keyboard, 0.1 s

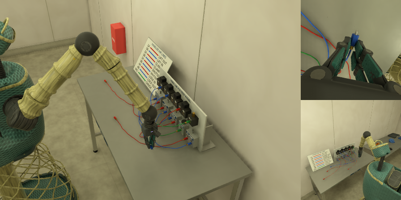R -3 1273 1227, 1 100 0, -92 1 -39, 13. Base. Camera 1368, 0 61 79, 100 0 0

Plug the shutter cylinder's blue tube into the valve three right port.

> d2 r14 w9 q7 x13
